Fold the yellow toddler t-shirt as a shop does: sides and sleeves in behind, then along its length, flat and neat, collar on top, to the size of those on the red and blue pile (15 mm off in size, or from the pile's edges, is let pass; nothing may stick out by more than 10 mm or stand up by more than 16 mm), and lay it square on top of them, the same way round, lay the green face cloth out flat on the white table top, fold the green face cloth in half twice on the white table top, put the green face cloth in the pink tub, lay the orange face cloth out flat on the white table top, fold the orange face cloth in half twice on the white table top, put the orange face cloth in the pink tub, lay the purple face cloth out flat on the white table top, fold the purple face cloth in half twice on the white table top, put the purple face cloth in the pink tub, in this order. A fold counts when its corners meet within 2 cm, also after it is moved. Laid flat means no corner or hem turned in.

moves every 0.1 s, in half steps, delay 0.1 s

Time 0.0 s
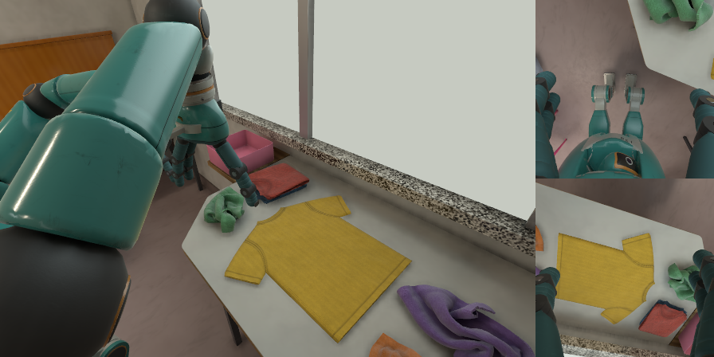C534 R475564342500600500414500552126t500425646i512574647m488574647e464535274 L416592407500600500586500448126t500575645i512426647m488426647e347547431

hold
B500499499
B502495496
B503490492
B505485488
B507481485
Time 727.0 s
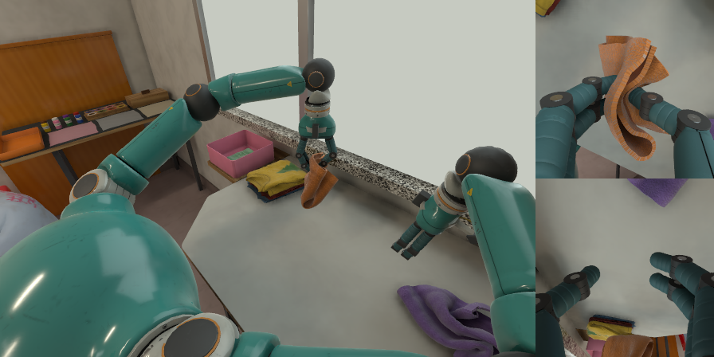C534 R570617355485595528430510429049t500467645i512532646m488533646e552577269 L526597408500600499597500475005t500511644i512489646m488487645e454553422

L491496513500486498500
L482494527500470498500
L475492536500464500500
L475492536500464502500
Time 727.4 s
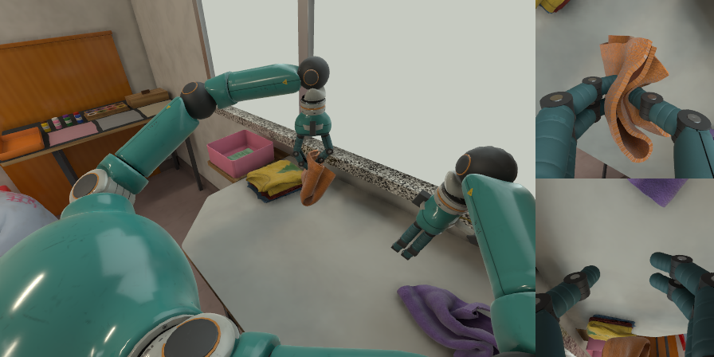C534 R570617355484595528431510429049t500467645i512532646m488533646e553577269 L523597412501600500599499489005t500511644i512490646m488487645e452552424

L474492538500464502500
L471494541500464500500
L469494545500464500500
L466494546500464500500
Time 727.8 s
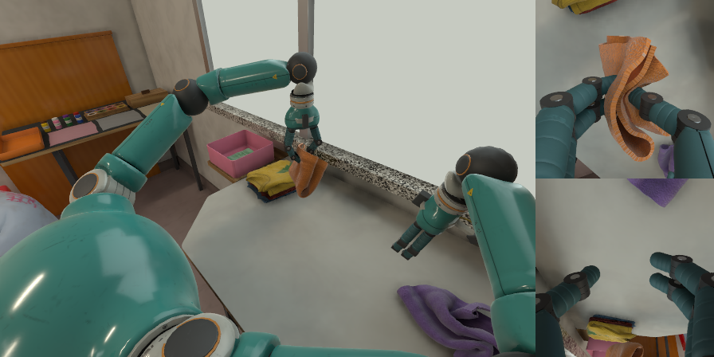C534 R570617355484595528430510429049t500467645i512532646m488533646e553577269 L517595420500600500599500516005t500511644i512490646m488487645e445551429

L466496546500462500500e463490521
L468498547500462500500
L468498547500462500500
L468498547500462502500
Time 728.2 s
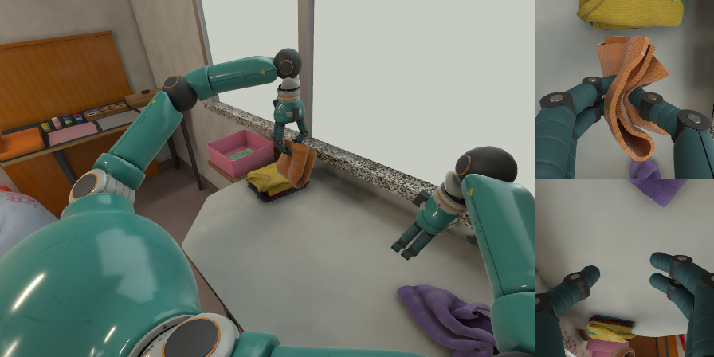C534 R570617355484595528430510429049t500467645i512532646m488533646e553577269 L509595430501600500590500543005t500511644i512490646m488487645e437550434

L468498549500462502500
L470500547500464500500
L468500547502464500500
L468500549502464500500
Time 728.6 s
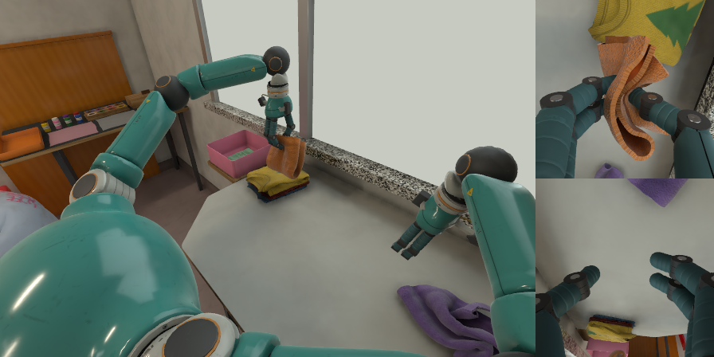C534 R570617355484595528430510429049t500467645i512532646m488533646e553577269 L502594441500600499575500567005t500511644i512490646m488487645e430550438

L468500549500464500500
L470500549500464500500
L470500549500466500500
L470500549500466500500e474496507
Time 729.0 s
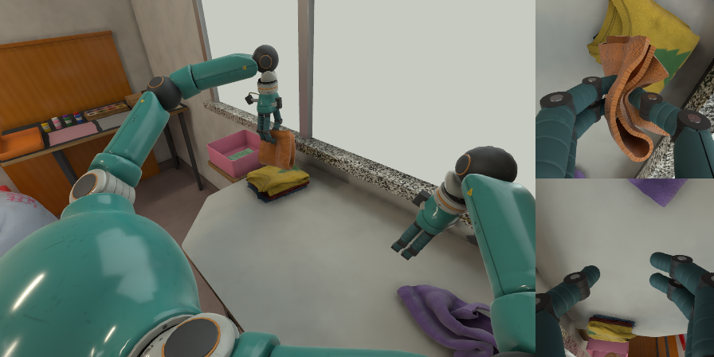C534 R570617355484595528430510429049t500467645i512532646m488533646e553577269 L495594451500600500554500584005t500511644i512490646m488487645e424551441

L468500549500464500500
L470498547500464500500
L471500545500466500500
L471500545500466500500
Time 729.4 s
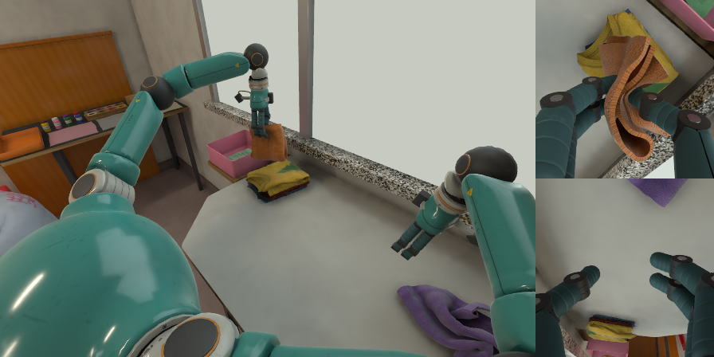C534 R570617355485595528430510429049t500467645i512532646m488533646e552577269 L488594462500600500530500595005t500511644i512490646m488487645e418551443

L473500546500466500500
L473500544500468500500
L473500544500470500500
L473500544502470500500
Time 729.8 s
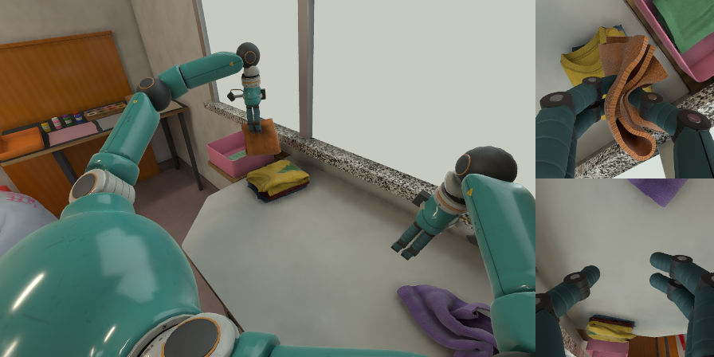C534 R570617355484595528430510429049t500467645i512532646m488533646e552577269 L482595471500600500506500600005t500511644i512490646m488487645e415552444

L473500546502470500500
L473500546500470500500
L473502544500472500500
L473504542500474500500
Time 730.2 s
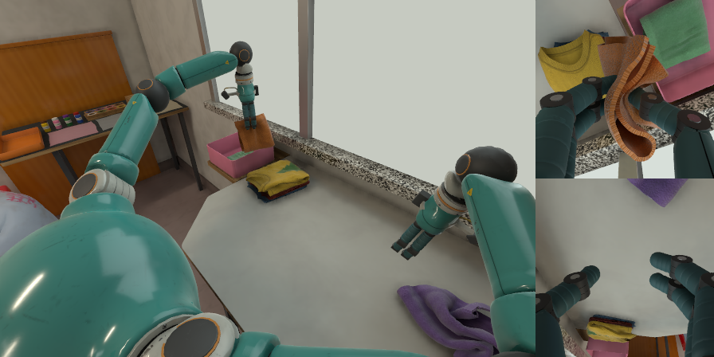C534 R570617355485595528430510429049t500467645i512532646m488533646e553577269 L476595481500600500483500599005t500511644i512490646m488487645e413553445

L476504538500474500500
L479504535500474500500
L482502531500474500500
L485504526500476500500
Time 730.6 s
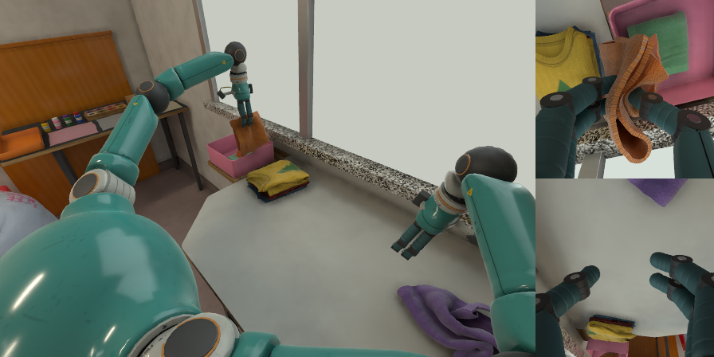C534 R570617355485595528430510429049t500467645i512532646m488533646e552577269 L470596489500600500464500593005t500511644i512490646m488487645e412555446

L488504520500476500500
L491504515500478500500
L492508509500482500500
L495510507502484500500
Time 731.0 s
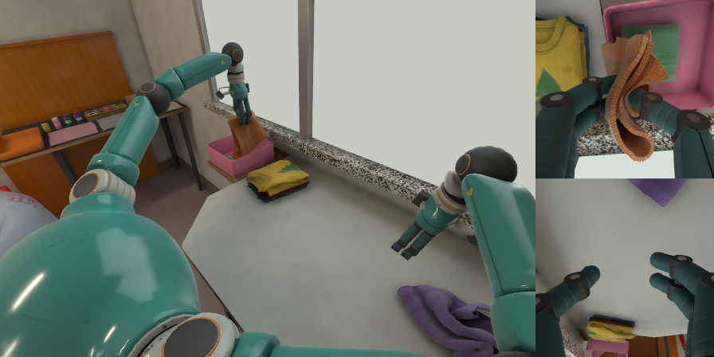C534 R570617355485595528430510429049t500467645i512532646m488533646e552577269 L468597493501600500449501586005t500511644i512490646m488487645e413555446

L497514505500486500500
L497520504500488500500
L497524504500490500500
L498524502500492500500e493502503
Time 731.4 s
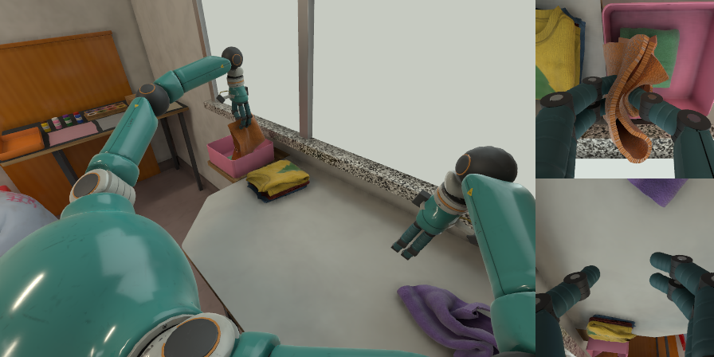C534 R570617355484595528430510429049t500467645i512532646m488533646e552577269 L467600494500600500441500581005t500511644i512490646m488487645e411557447

L500524502500492500500e496500501
L500520500500492500500
L500514500
hold
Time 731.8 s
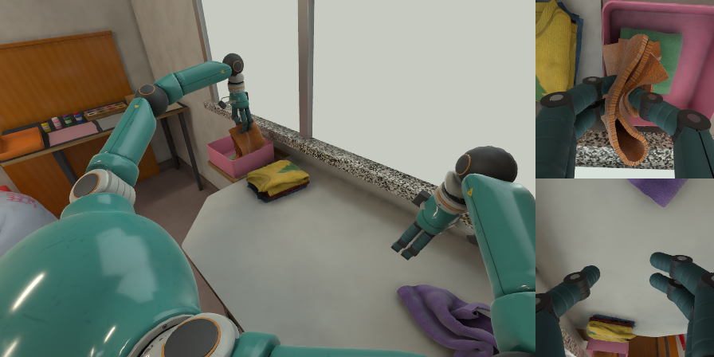C534 R570617355485595528430510429049t500467645i512532646m488533646e552577269 L467605494500600500436500577005t500511644i512490646m488487645e410557448

L500500500
hold
hold
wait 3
L495500503
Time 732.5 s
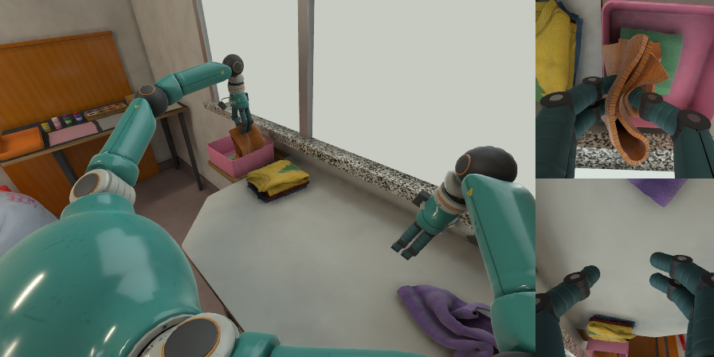C534 R570617355485595528430510429049t500467645i512532646m488533646e552577269 L467605495500600500436500577005t500511644i512490646m488487645e410558448

L490500508
L487500512
L487500512
L487502514
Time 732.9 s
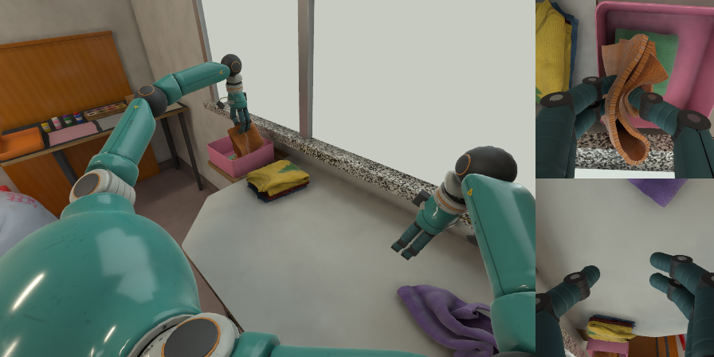C534 R570617355485595528431510429049t500467645i512532646m488533646e552577269 L465605496500600500436500577005t500511644i512490646m488487645e409558448

L485502515
L483502515
L483504515
L482508517
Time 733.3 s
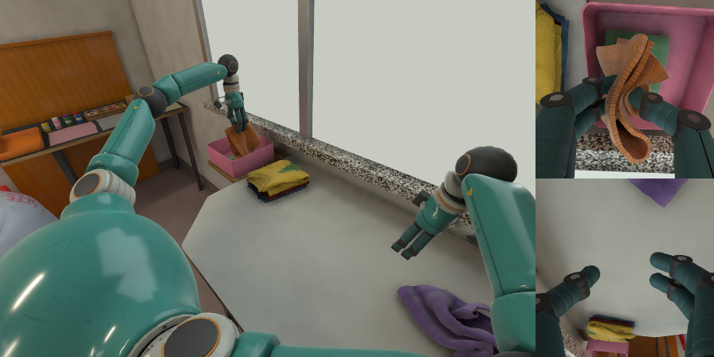C534 R570617355485595528431510429049t500467645i512532646m488533646e552577269 L461606499500600500436500577005t500511644i512490646m488487645e408559448

L482512517
L485516513
L490518508
L498522500
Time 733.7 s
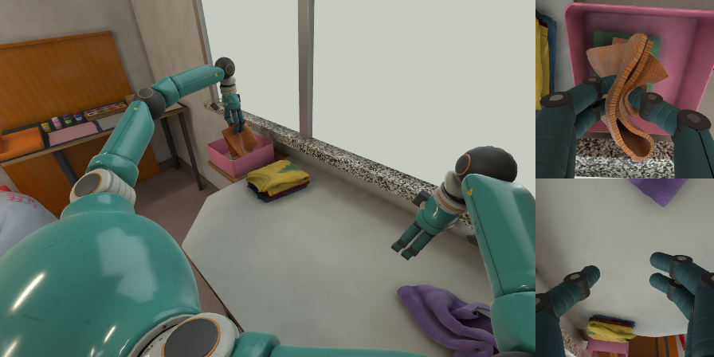C534 R570617355485595528430510429049t500467645i512532646m488533646e552577269 L458609502500600500436500577005t500511644i512490646m488487645e407560449

L504524493
L508524491500498500500
L508522491
L508522489
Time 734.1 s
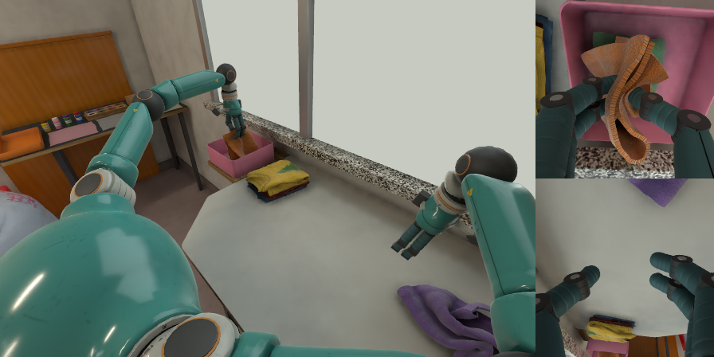C534 R570617355485595528430510429049t500467645i512532646m488533646e552577269 L459614501500600500436500577005t500511644i512490646m488487645e405562450

L508520489
L508518491
L508518491
L508518491
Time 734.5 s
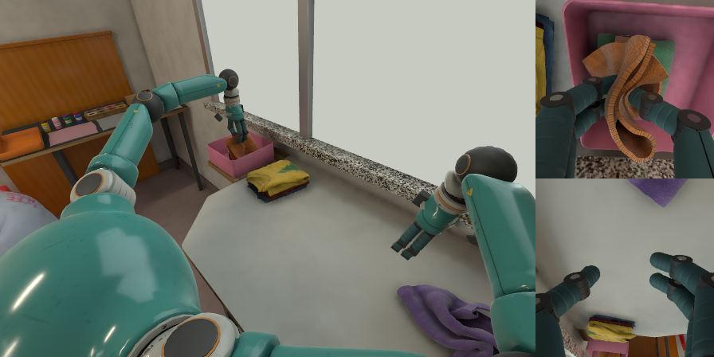C534 R570617355485595528430510429049t500467645i512532646m488533646e552577269 L460618499500600500436500577005t500511644i512490646m488487645e404563450

L505516493
L505512495
L505510497
L505506497
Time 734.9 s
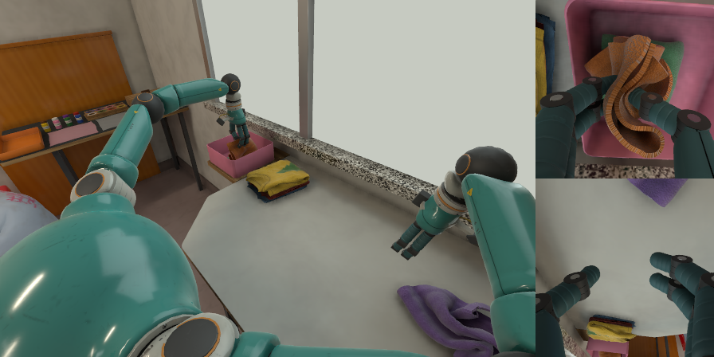C534 R570617355485595528431510429049t500467645i512532646m488533646e552577269 L462621498500600500436500577005t500511644i512490646m488487645e404564451

hold
hold
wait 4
L497486504
L495472505
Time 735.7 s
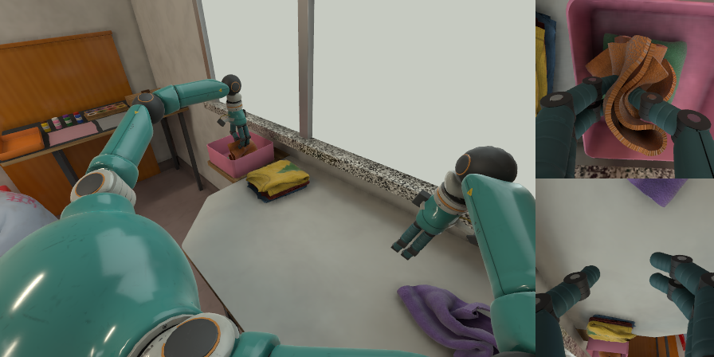C534 R570617355485595528431510429049t500467645i512532646m488533646e552577269 L462622497500600500436500577005t500511644i512490646m488487645e404564451

L495460507
L495454507
L495448507
L495446507
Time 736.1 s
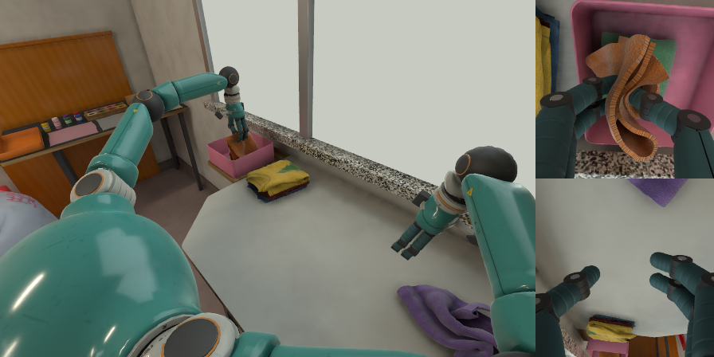C534 R570617355485595528431510429049t500467645i512532646m488533646e552577269 L461614499500600500436500577005t500511644i512490646m488487645e405562450

L493444507
L493444507
L495448507
L495452505
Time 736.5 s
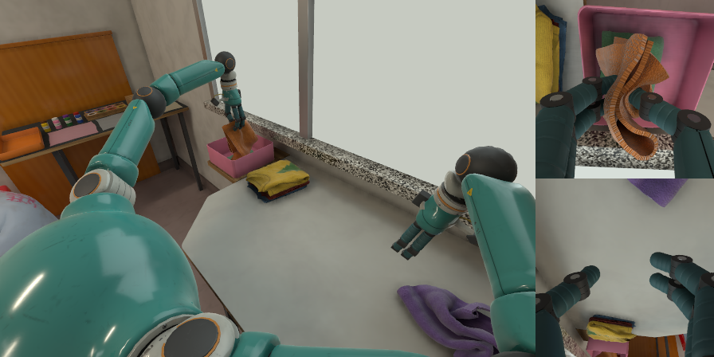C534 R570617355485595528431510429049t500467645i512532646m488533646e552577269 L459602500500600500436500577005t500511644i512490646m488487645e408558448

L497458504
L497466504
L498480502
hold
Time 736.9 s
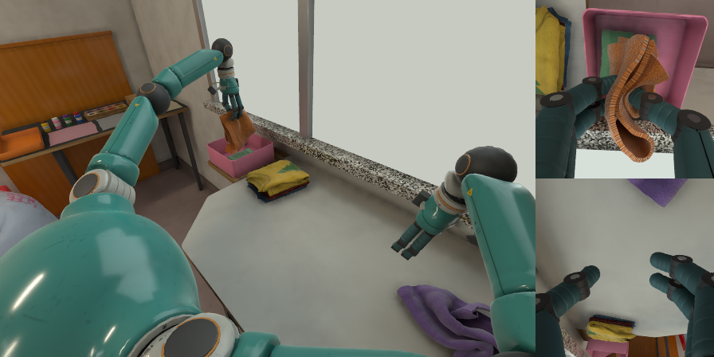C534 R570617355485595528430510429049t500467645i512532646m488533646e552577269 L459593501500600500436500577005t500511644i512490646m488487645e413556446

hold
hold
hold
hold
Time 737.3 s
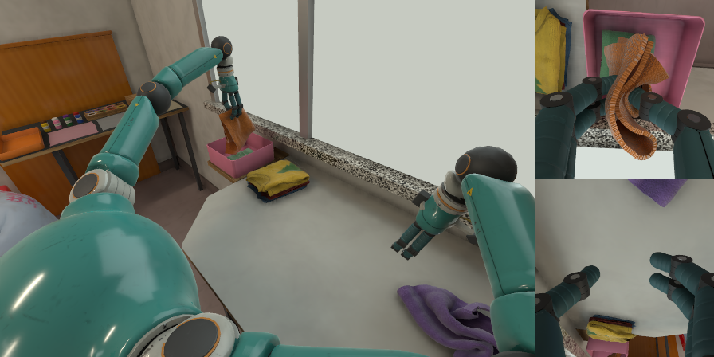C534 R570617355485595528431510429049t500467645i512532646m488533646e552577269 L458592501500600500436500577005t500511644i512490646m488487645e413555446

hold
hold
hold
hold
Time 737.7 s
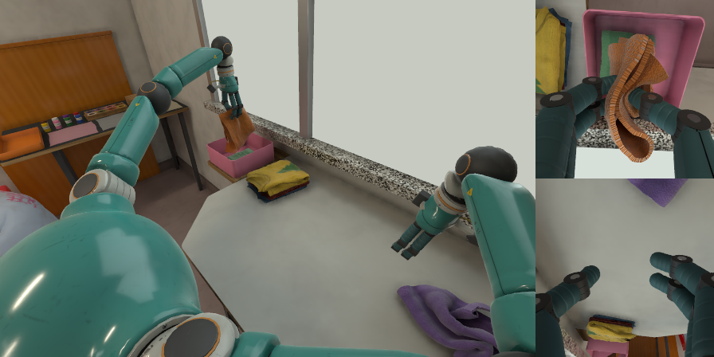C534 R570617355485595528430510429049t500467645i512532646m488533646e552577269 L458592501500600500436500577005t500511644i512490646m488487645e413555446

hold
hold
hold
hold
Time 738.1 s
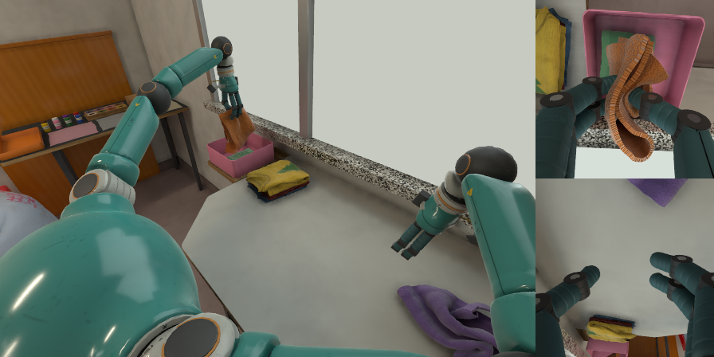C534 R570617355485595528430510429049t500467645i512532646m488533646e552577269 L458592501500600500436500577005t500511644i512490646m488487645e413555446

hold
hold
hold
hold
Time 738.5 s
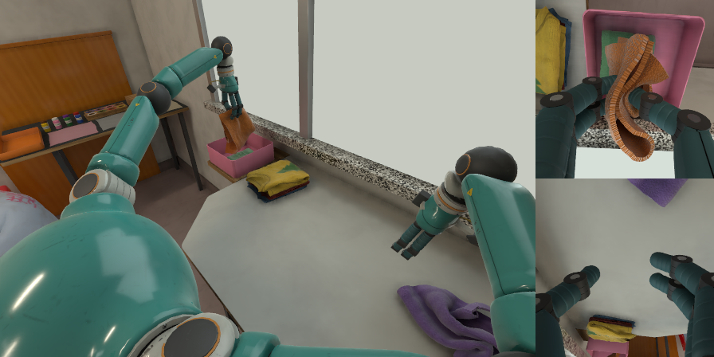C534 R570617355485595528430510429049t500467645i512532646m488533646e552577269 L458592501500600500436500577005t500511644i512490646m488487645e413555446

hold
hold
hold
L501490496500502500500
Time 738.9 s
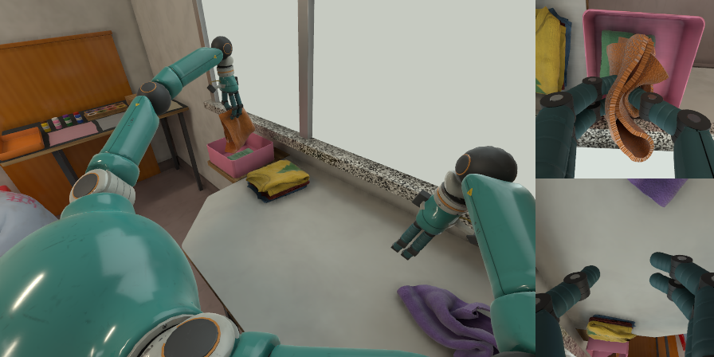C534 R570617355485595528430510429049t500467645i512532646m488533646e552577269 L458592501500600500436500577005t500511644i512490646m488487645e413555446

L499478494500504500500
L498470491500506500500
L498466489500506500500
L498464489500506500500
